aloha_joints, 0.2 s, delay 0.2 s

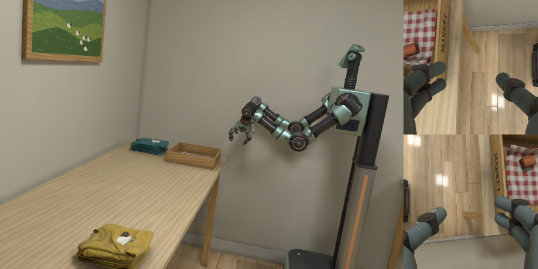R joints 40 -1 81 28 -105 8, 636 -120 202, 20 47 -86, 97 0 23, 60, tips 0 -39 146, 12 37 147, -12 38 147. L joints 39 1 81 30 -105 8, 634 133 202, 20 -47 -86, -97 0 -23, 61, tips 0 40 145, 12 -38 146, -12 -38 146. Torso joints 752. Base. Camera 439 2329 646, 18 -96 -19, -97 -21 12
[0.686, 0.013, 1.415, 0.519, -1.835, 0.142, 0.49, 0.000, 0.040, 0.145, 0.012, -0.038, 0.146, -0.012, -0.038, 0.146, 0.692, -0.021, 1.406, 0.485, -1.829, 0.143, 0.47, 0.000, -0.039, 0.146, 0.012, 0.037, 0.147, -0.012, 0.038, 0.147, 0.752, 0.000, 0.000, 0.000]

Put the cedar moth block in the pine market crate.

done
